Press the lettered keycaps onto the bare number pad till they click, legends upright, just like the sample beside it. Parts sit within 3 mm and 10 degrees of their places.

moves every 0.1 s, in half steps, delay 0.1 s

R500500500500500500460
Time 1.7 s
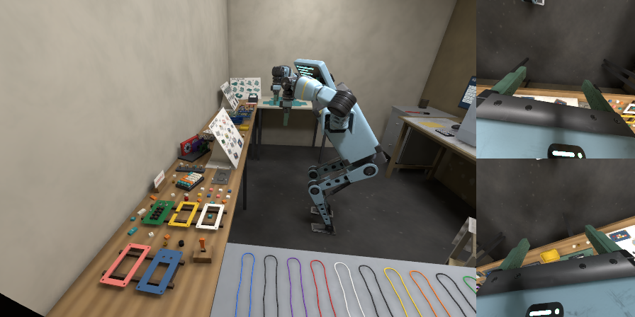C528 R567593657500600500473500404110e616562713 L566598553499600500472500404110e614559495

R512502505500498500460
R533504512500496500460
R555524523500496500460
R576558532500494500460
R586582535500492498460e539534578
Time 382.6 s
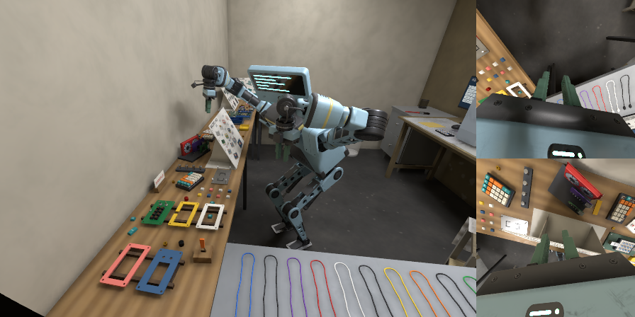C528 R452583557487599495464500593026e489559624 L540600440500600500567500426026e613563431

R542474389496484506500
R542478401496484506500
R540482424496486504500
R531488448498492504500
R522494467498496502500
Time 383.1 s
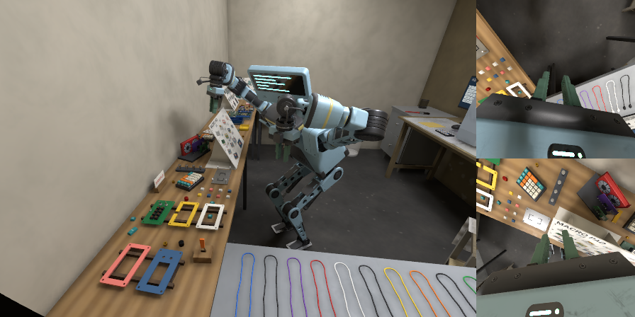C528 R463576529483598490450500586026e494555601 L540600440501600500567500426026e613563431

R513498483498496500500
R504500494
hold
hold
hold
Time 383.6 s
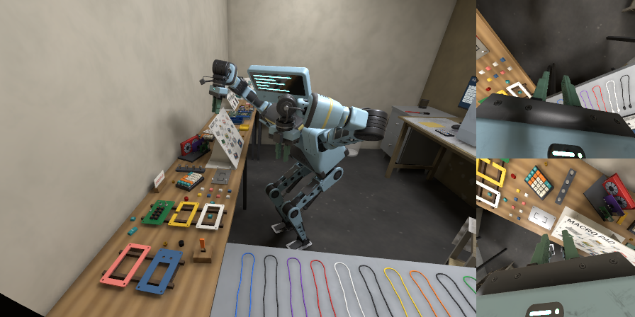C528 R466575524482598489447500585026e496554598 L540600440500600500567500426026e613563431

B501501500
B504504501
B507507502
B511511503
B515515505
B519519506
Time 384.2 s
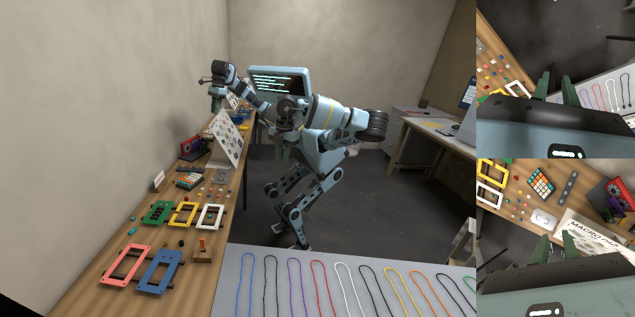C528 R465575520482598488447500585026e494554593 L539600436500600500568500426026e613563428

B522522506
B524525507
B526528508
B529530509
B532532509
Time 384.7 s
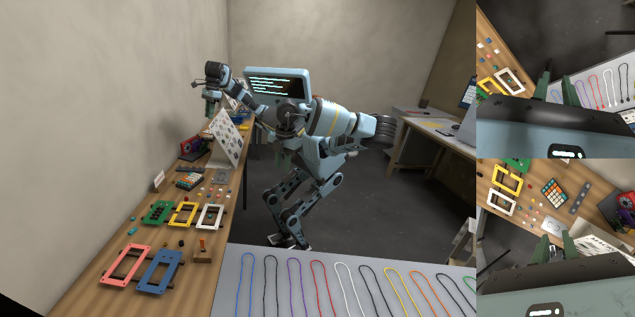C528 R460575500483598488444500583026e487554574 L536600418500600500570500428026e610563411

B534534510
B535536510
B536537511
B537538511
B537538511
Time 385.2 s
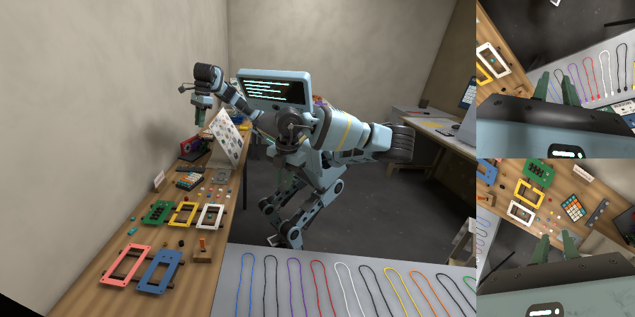C528 R453575469483598487441500581026e477554544 L532600390500600500572500431026e606563387

B537538511
B536537511
B536537511
B535536510
R500500500 B533534509
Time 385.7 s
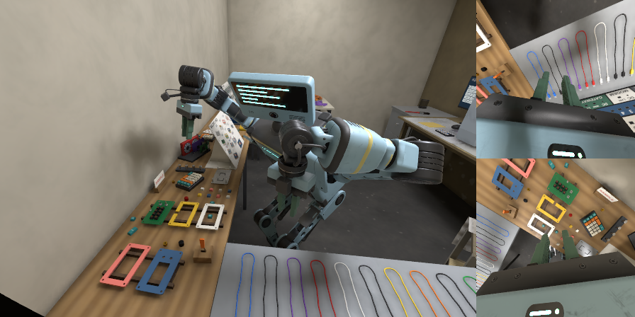C528 R447575436484598487438500578026e468554512 L529600360500600500575500434026e603563360

B531532509
B529529509
B527527508
B524524507
B521521506
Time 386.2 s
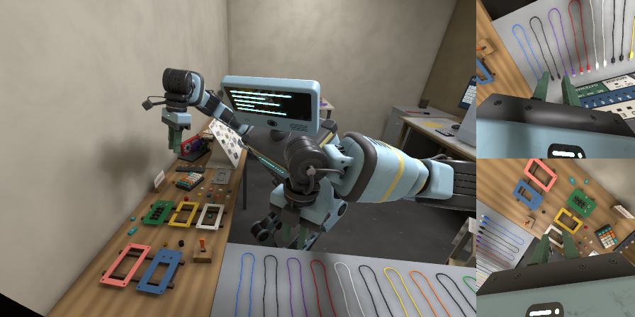C528 R442575408484598486435500576026e461554484 L527600335500600500577500437026e602563337

B517518505
B514515504
B510511503
B507506502
hold
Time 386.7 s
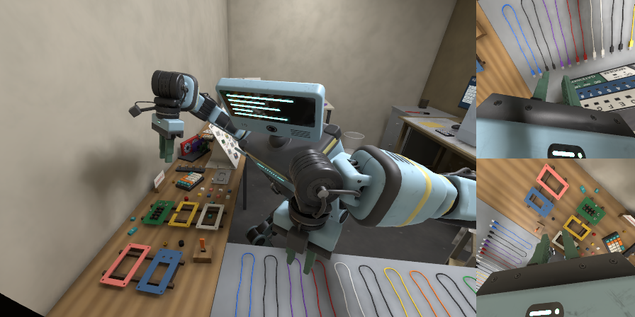C528 R441575392484598486434500575026e458554470 L527600321500600500578500438026e601563325

hold
hold
hold
hold
hold
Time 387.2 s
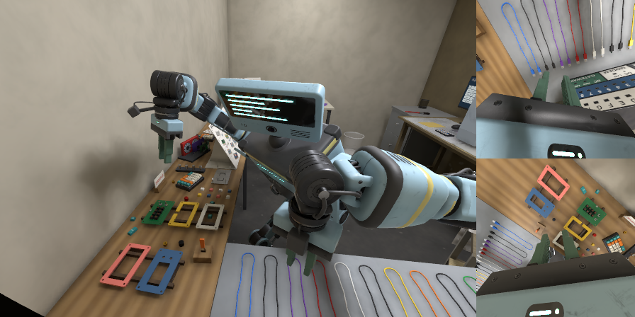C528 R441575392484598486434500575026e457554469 L527600321500600500579500438026e601563325

hold
R484506505500496500500
R464520508502492500500
R447550513502488498500
R437578516502484498500
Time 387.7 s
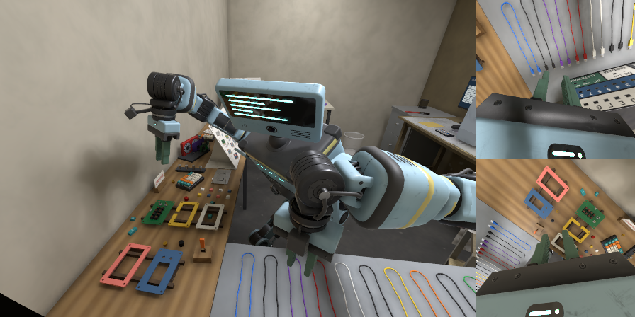C528 R437577393485598486432500573026e456556470 L527600321500600500579500438026e601563324

R431592516502482498500
R435594516500482498500
R439596516500484500500
R439596516502486500500
R439596516502486498500
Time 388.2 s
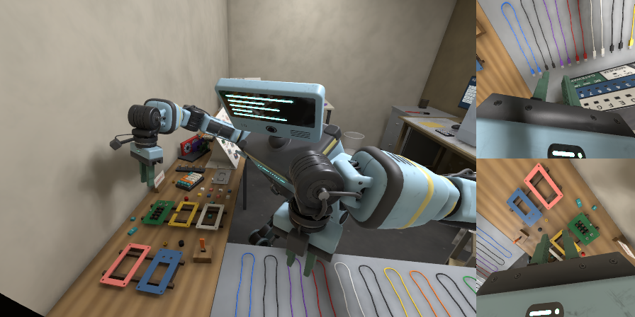C528 R419601397489598485421500561026e443570477 L527600321500600500579500438026e601563324

R441598515502484498500
R441598515502484500500
R443598515502486500500e484548505
R443598515500486500500
R447596513500486500500
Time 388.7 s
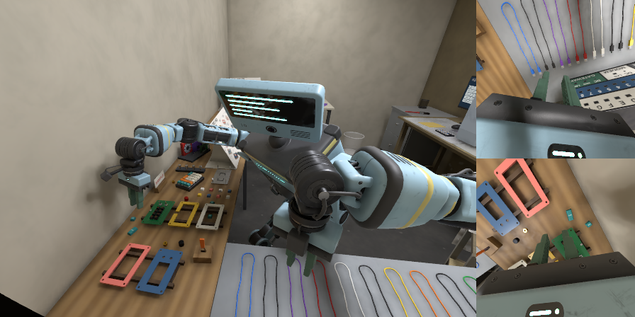C528 R402629401492599486413500549026e437585479 L527600321500600500579500438026e601563324

R458584508502490500500
R470568506502494500500
R482546503500496500500
R490530501
R496516500
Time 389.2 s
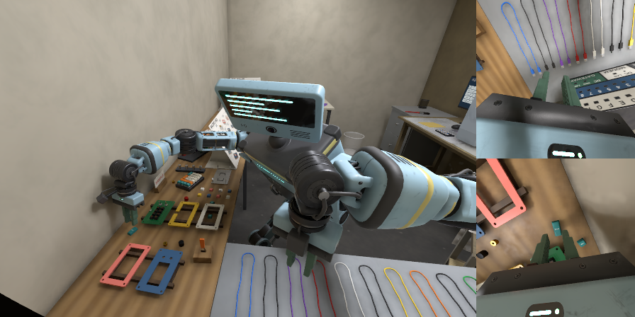C528 R392649403494599486409500541026e435596477 L527600321500600500579500438026e601563324

R500508500
hold
hold
hold
hold
R498516500
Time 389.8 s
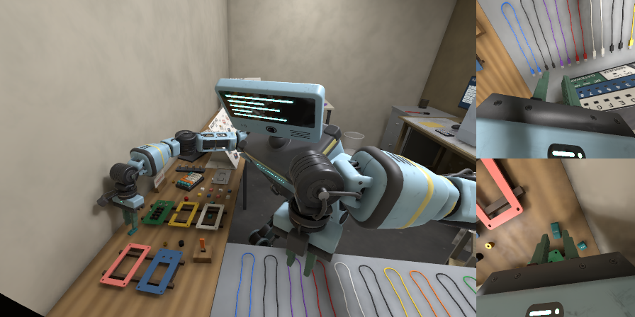C528 R391652403494599486409500541026e435598477 L527600321500600500579500438026e601563324

R498534498
R500538498
R500528498
R500516498
R500508498
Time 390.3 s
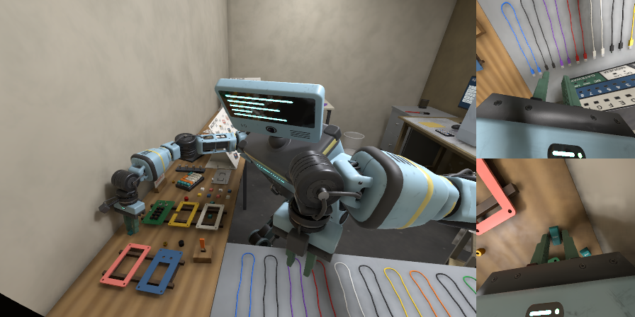C528 R391659403494599486409500541026e435601476 L527600321500600500579500438026e601563324

hold
hold
R500504500500500500474
hold
hold
hold
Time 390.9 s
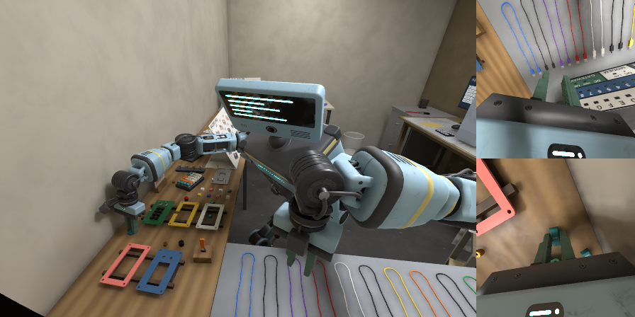C528 R391659403494599486409500541017e435602476 L527600321500600500579500438026e601563324

R500496500
R500482502
R504464502
R510452501498502502500
R520434499498506502500
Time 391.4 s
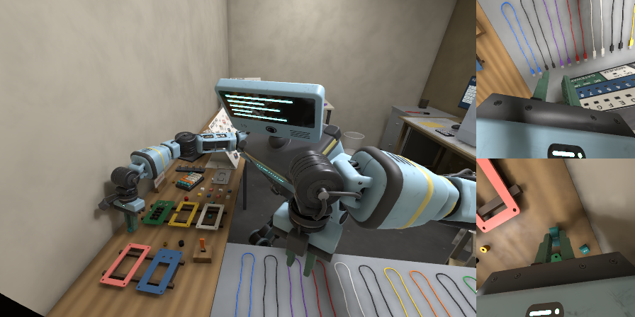C528 R392654403494599485409500541017e435600477 L527600321500600500579500438026e601563324

R534412496500510500500
R544398493500512500500e509438510 Le502500500
R548396493500514500500
R550398491498516500500
R552400491498514500500
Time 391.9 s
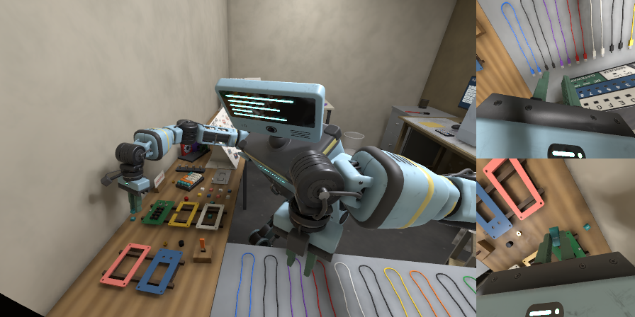C528 R402629402491598485414500551017e436586480 L527600321500600500579500438026e601563324

R552400491500514500500
R554400491500516500500
R555400489498516500500
R556400491498516500500
R556402491500516500500e539442482
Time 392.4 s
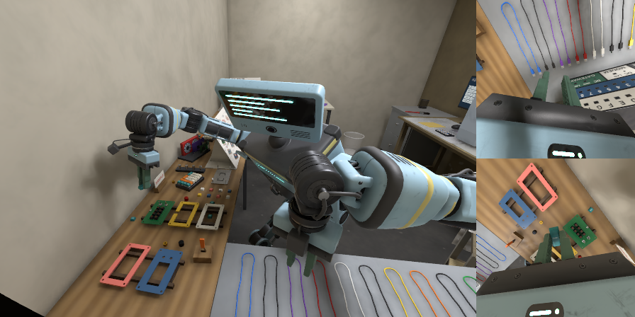C528 R417601399488598485423500563017e442571479 L527600321500600500579500438026e601563324

R556402491500516502500
R554412491498514502500
R546430491498512502500
R534450494500510500500
R522468497500506500500
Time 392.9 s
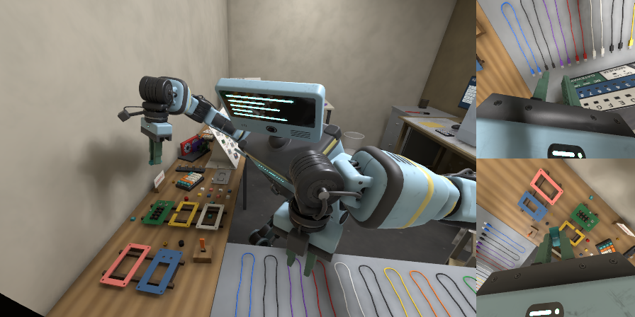C528 R432578397485598486432500573017e452557474 L527600321500600500579500438026e601563324

R510484497
R504494500500502500500
hold
hold
hold
B498498499
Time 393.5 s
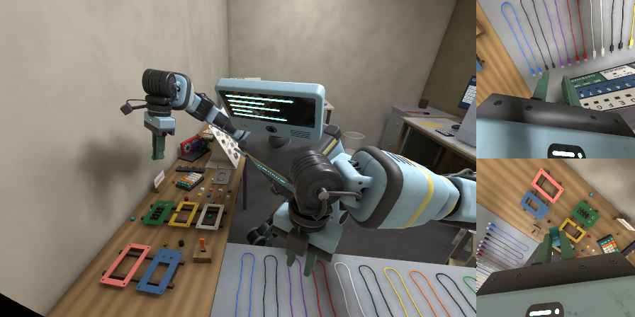C528 R434574397485598486434500575017e455555472 L527600321500600500579500438026e601563324

B494495498
B490491497
B486487496
R500500502 B483483495
B479480494
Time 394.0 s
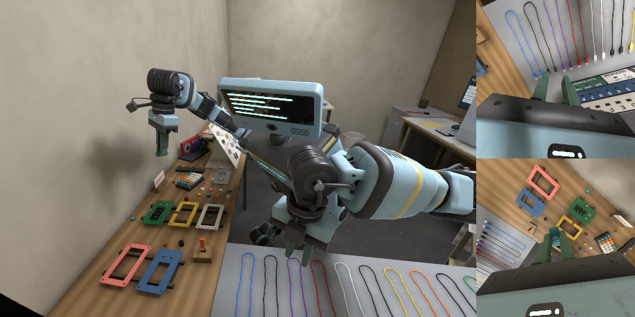C528 R435575404484598487435500576017e457555478 L527600328500600500578500437026e601563329

B476477493
B473474492
B470472492
B467470491
B465467490
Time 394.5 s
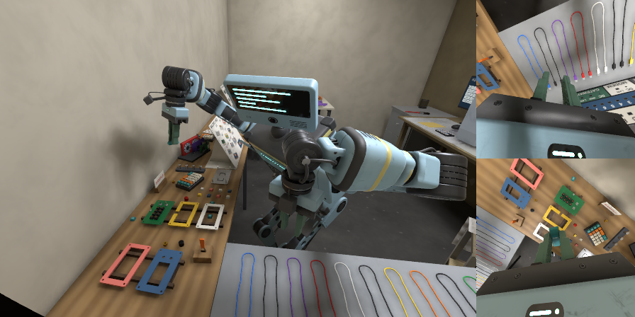C528 R439575428484598487437500577017e462555500 L528600348501600500576500435026e602563347

B463466489
B462465489
B461463489
B460463489
B460463488
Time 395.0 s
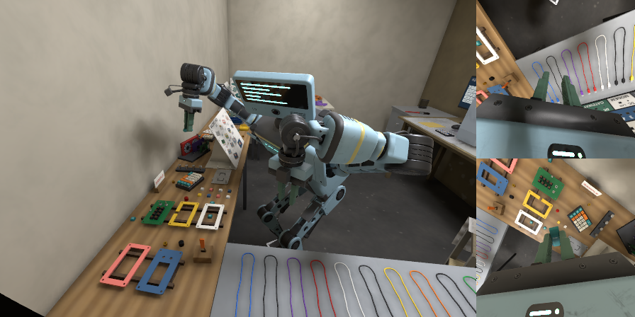C528 R445575461483598488440500580017e472555531 L532600378500600500573500432026e606563373

B460463488
B460463489
B461464489
B463465489
B465467490
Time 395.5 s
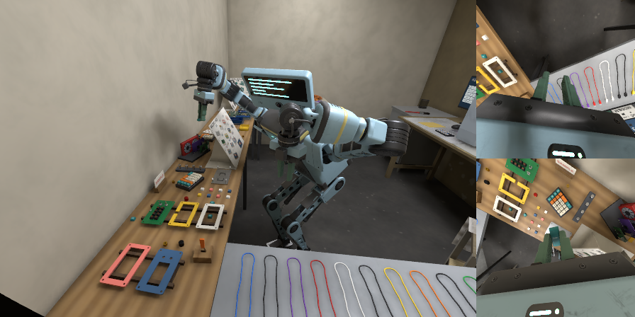C528 R454575496483598488444500583017e483555565 L536600409500600500570500429026e610563400

B467469490
B469472491
B472474492
B475476493
B479479494
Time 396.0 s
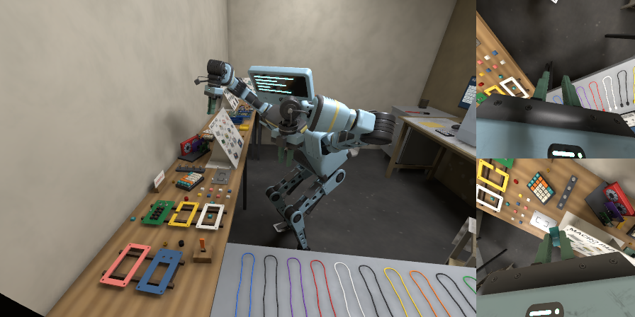C528 R462575522482598489447500585017e494555591 L541600432500600500568500426026e614563422

B482483495
B485487496
B489490497
B494494498
B498497499
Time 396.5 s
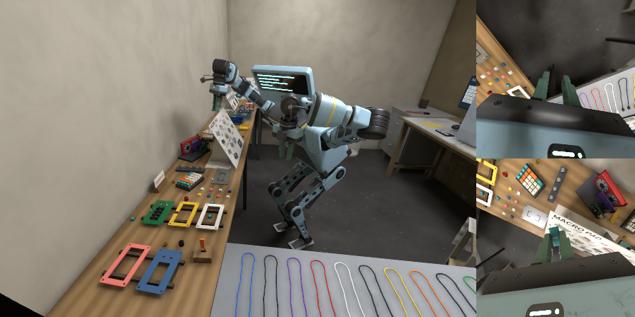C528 R466574535482598489448500585017e500555605 L544600444500600500566500425026e617563434

hold
hold
hold
hold
hold
R487504523500502500500
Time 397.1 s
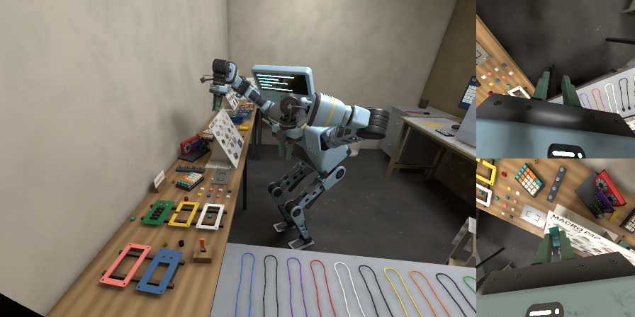C528 R466575536482598489448500585017e500555606 L543600444500600500566500425026e617563435

R473510552500506498500
R461518584500510498500
R456526607502512498500
R459532617502514498500
R463536618502516498500
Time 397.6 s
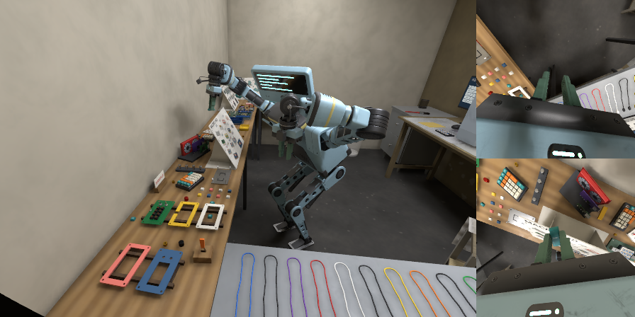C528 R457579556483598491455500589017e495558621 L543600444500600500566500425026e617563435

R467540618502514498500e498528600
R471544616502514496500e504530596
R475546616500516498500e507534594
R477548616500516498500
R479552615502516498500
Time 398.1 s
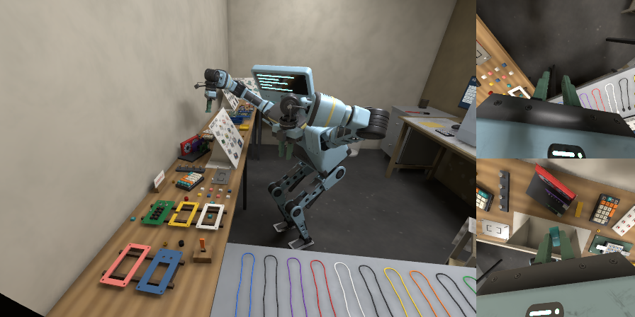C528 R448591588483598494469500595017e495567649 L543600444500600500566500425026e617563435

R481556613502516498500e512556577
R484560611502518498500
R486562609502518498500
R488568607500520498500
R490574605500522500500
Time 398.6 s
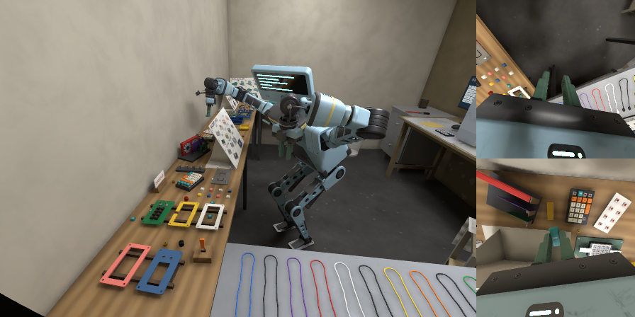C528 R443608619484599497485500599017e500581671 L543600444500600500566500425026e617563435

R494580597500522500500
R497588588502524498500
R502600572502526500500
R505608554500526500500
R505594526500522500500
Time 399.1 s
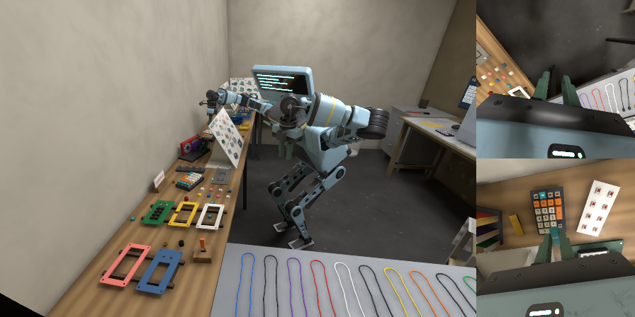C528 R442633643485599502509500600017e510595686 L543600444500600500566500425026e617563435

R504572502500514500500
R504548494500506500500
R502528498
R500516500
hold
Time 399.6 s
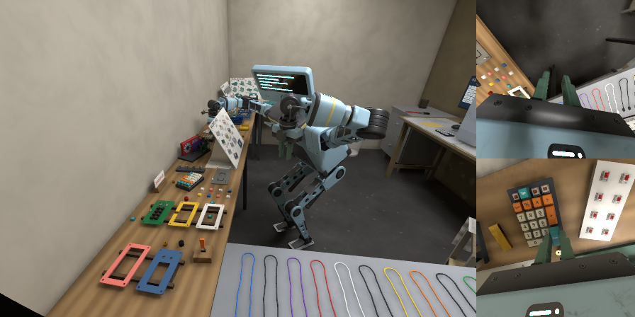C528 R443648645485599503518500598017e513601689 L543600444500600500566500425026e617563435

R500502498
hold
R500500500
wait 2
R500504500500500502500
R500506500
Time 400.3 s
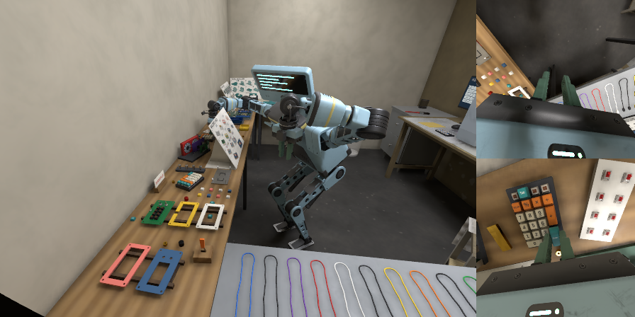C528 R443649645485599503518500598017e513601689 L543600444500600500566500425026e617563435

R502506500
R500506500
R500504500
hold
hold
R500500500500500500510
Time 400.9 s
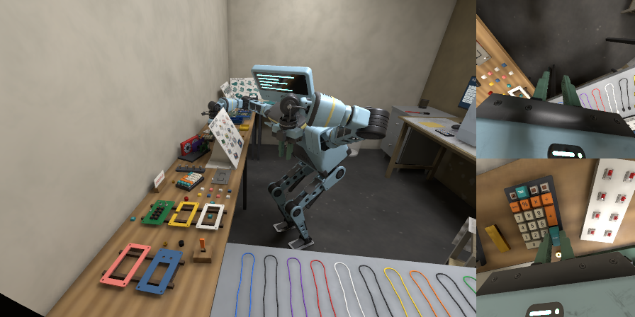C528 R443650645484599503518500598017e513601689 L543600444500600500566500425026e617563435

R500500500500500500505
hold
hold
R500498500499500490500
R498494500497500474500
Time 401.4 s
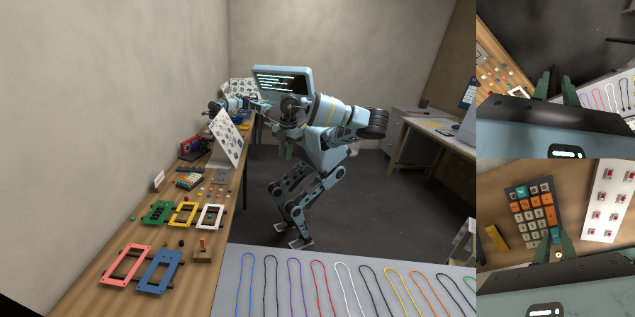C528 R443650645485599503518500598022e513601689 L543600444500600500566500425026e617563435

R498494498494500472500
R500496496
hold
hold
hold
